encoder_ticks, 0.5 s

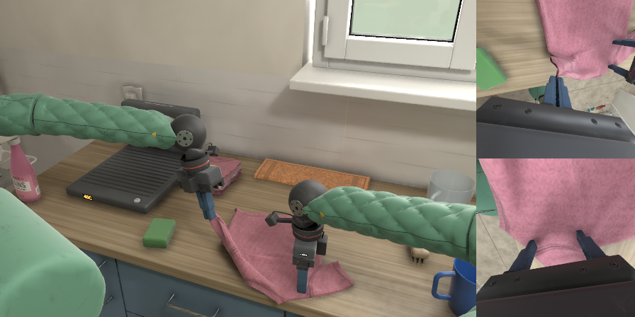R joints 118 47 -118 120 -77 75 -32, 657 -178 14, 0 0 -100, 98 18 0, 79. L joints 119 41 -108 115 -61 70 52, 656 66 122, -7 -25 -97, -25 -93 26, 3. Torso joints 512. Camera -114 -372 744, 80 37 -47, 41 -91 -2
3386,2577,710,3417,1167,2899,1680,79,3402,2515,818,3360,1353,2849,2643,3,512

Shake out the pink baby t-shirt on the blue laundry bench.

3384,2577,709,3418,1164,2897,1680,79,3395,2533,811,3381,1338,2840,2646,5,511
